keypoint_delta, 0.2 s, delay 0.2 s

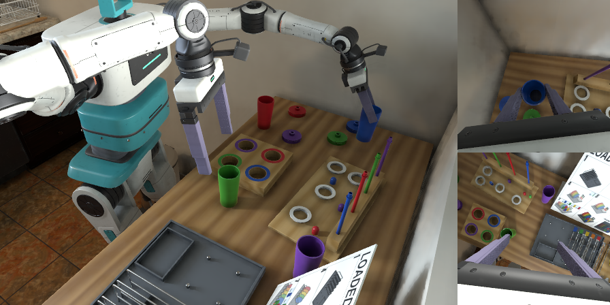R -23 431 565, 18 98 -4, -30 1 -95, 128. L 464 583 947, 49 86 -15, -29 0 -96, 59. Base. Camera 1578, 0 62 79, 100 -1 0

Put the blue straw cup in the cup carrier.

R500500500 L422481473472501490499501457 B500500500
